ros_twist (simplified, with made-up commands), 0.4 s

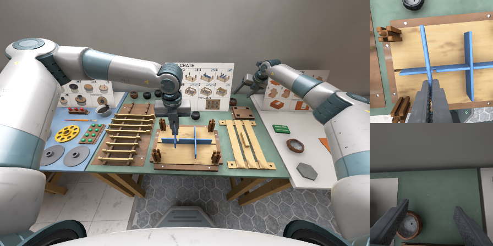R 852 -398 69, 40 12 -91, -16 -97 -19, 84. L 472 43 138, 0 0 -100, 3 -100 0, 5. Base. Head 0 49. Camera 135 -2 586, 66 0 -75, 0 -100 0

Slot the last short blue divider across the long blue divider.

right_twist: {linear: {x: 0.000, y: 0.000, z: 0.000}, angular: {x: 0.00, y: 0.00, z: 0.00}}
right_gripper: {position: 0.084}
left_twist: {linear: {x: -0.005, y: -0.007, z: -0.035}, angular: {x: 0.01, y: 0.00, z: -0.03}}
left_gripper: {position: 0.000}
cmd_vel: {linear: {x: 0.000, y: 0.000}, angular: {z: 0.000}}
head: {pan: 0.00, tilt: 0.00}
